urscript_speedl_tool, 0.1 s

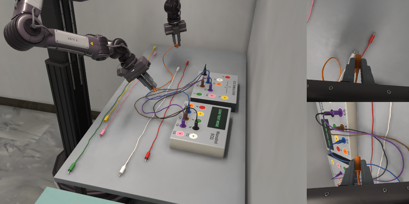R -7 605 1069, 65 75 -8, -73 66 17, 12. L 127 609 1536, 16 98 9, 98 -17 10, 11. Base. Camera 751, 0 54 84, 100 0 0

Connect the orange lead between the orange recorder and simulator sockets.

speedl(in_tool([-0.026, -0.099, 0.050, 0.36, -0.27, 0.79]), a=5) # right
rq_move(255) # right
speedl(in_tool([-0.244, 0.024, -0.033, 0.01, -0.53, -0.33]), a=5) # left
rq_move(254) # left
set_base([0.000, 0.000, 0.00])
